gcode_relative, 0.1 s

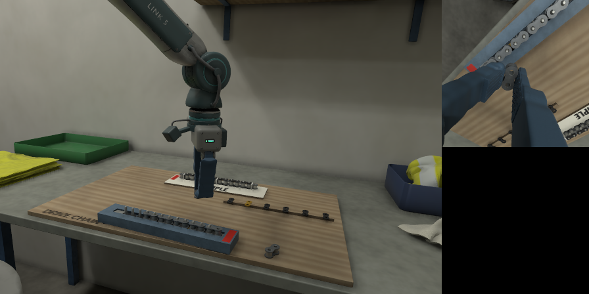R 345 -368 112, 4 0 -100, 93 37 4, 16. Base. Camera -247 -481 345, 97 13 -22, 14 -99 5

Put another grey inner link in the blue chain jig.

G91 G1 X1.5 Y18.0 Z-0.9 A-0.1 B-0.2 C-4.1 S9.5
